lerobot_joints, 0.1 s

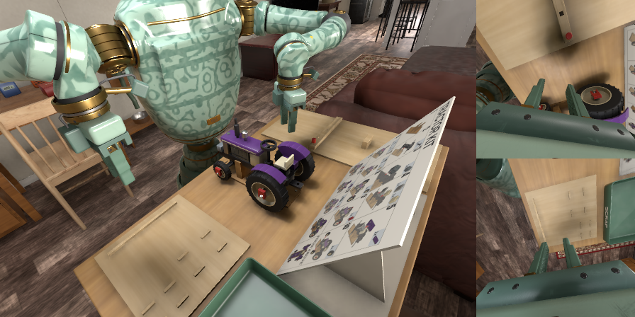R joints 129 72 -111 113 -116 113 -98, 430 -368 233, 1 1 -100, 98 18 1, 29. L joints 91 34 -89 117 118 -109 5, 410 108 118, -1 0 -100, 92 -40 -1, 42. Torso joints 291. Base. Camera 829 -388 498, -64 45 -61, 63 77 -9
{"right_j1.pos": 128.9, "right_j2.pos": 72.3, "right_j3.pos": -111.3, "right_j4.pos": 113.3, "right_j5.pos": -116.2, "right_j6.pos": 113.0, "right_j7.pos": -97.9, "right_grip.pos": 26, "left_j1.pos": 91.1, "left_j2.pos": 33.7, "left_j3.pos": -89.2, "left_j4.pos": 117.4, "left_j5.pos": 118.0, "left_j6.pos": -109.3, "left_j7.pos": 5.4, "left_grip.pos": 38, "t1.pos": 290.5, "forward.pos": 0.0, "left.pos": 0.0, "turn_left.pos": 0.0}

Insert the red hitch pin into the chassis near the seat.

{"right_j1.pos": 128.8, "right_j2.pos": 72.2, "right_j3.pos": -111.3, "right_j4.pos": 113.3, "right_j5.pos": -116.2, "right_j6.pos": 112.9, "right_j7.pos": -97.8, "right_grip.pos": 26, "left_j1.pos": 85.9, "left_j2.pos": 37.3, "left_j3.pos": -84.8, "left_j4.pos": 116.3, "left_j5.pos": 116.3, "left_j6.pos": -112.6, "left_j7.pos": -14.7, "left_grip.pos": 38, "t1.pos": 291.3, "forward.pos": 0.1, "left.pos": 0.1, "turn_left.pos": 0.0}
